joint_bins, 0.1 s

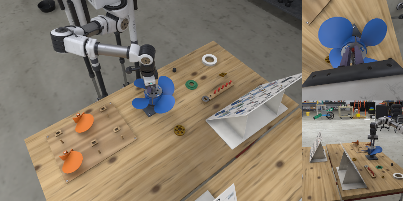R joints 73 106 -85 121 -73 86 161, 641 -69 144, 1 1 -100, -93 38 0, 14. Torso joints 637. Base. Camera 1177 -411 952, -48 32 -82, 57 82 -1

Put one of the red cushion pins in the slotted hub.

129 133 136 124 136 133 126 32 128 128 128 128
